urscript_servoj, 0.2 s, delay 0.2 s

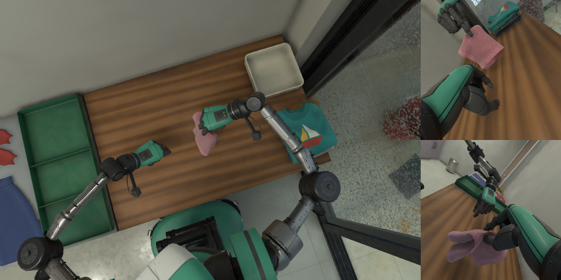R joints 68 65 -52 94 131 -74 -67, 493 -203 181, 0 37 -93, 4 93 37, 0, tips 16 34 125, 23 53 126, 6 45 63, -10 43 56, -22 42 51. L joints 76 43 -77 107 89 -45 -22, 470 -22 81, 4 -21 -98, -21 95 -21, 17, tips 15 -24 124, 15 -70 125, 6 -43 74, -10 -40 66, -21 -39 60. Torso joints 202. Base. Camera 301 -155 1164, 16 -5 -99, -32 -95 0
servoj([1.1926, 1.1287, -0.9031, 1.6340, 2.2854, -1.2954, -1.1758]) # right
rq_move(255) # right
set_thumb([0.016, 0.034, 0.125]) # right
set_index([0.023, 0.053, 0.126]) # right
set_middle([0.006, 0.045, 0.063]) # right
set_ring([-0.010, 0.043, 0.056]) # right
set_little([-0.022, 0.042, 0.051]) # right
servoj([1.3334, 0.7476, -1.3432, 1.8727, 1.5601, -0.7826, -0.3808]) # left
rq_move(209) # left
set_thumb([0.015, -0.024, 0.124]) # left
set_index([0.015, -0.070, 0.125]) # left
set_middle([0.006, -0.043, 0.074]) # left
set_ring([-0.010, -0.040, 0.066]) # left
set_little([-0.021, -0.039, 0.060]) # left
set_torso([0.202])
set_base([0.000, 0.000, 0.0000])

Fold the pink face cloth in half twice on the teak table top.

servoj([1.2065, 1.1665, -0.8774, 1.6110, 2.2790, -1.2614, -1.1127]) # right
set_thumb([0.017, 0.051, 0.120]) # right
set_index([0.020, 0.037, 0.119]) # right
set_middle([0.006, 0.045, 0.062]) # right
set_ring([-0.011, 0.042, 0.057]) # right
set_little([-0.021, 0.041, 0.051]) # right
set_thumb([0.015, -0.023, 0.124]) # left
set_index([0.015, -0.069, 0.125]) # left
set_middle([0.007, -0.043, 0.074]) # left
set_base([0.000, 0.000, 0.0004])
